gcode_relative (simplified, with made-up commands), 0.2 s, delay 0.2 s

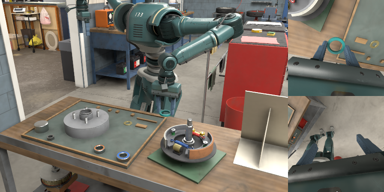R 302 -286 1188, 0 0 -100, 0 -100 0, 110. L 234 473 967, 0 0 -100, 59 -81 0, 48. Base. Camera 810 1270 1444, -47 -79 -39, -86 51 0

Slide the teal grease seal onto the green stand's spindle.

T2 G91 G1 X6.1 Y39.8 Z22.5 A-0.2 B0.0 C0.6 S38.3
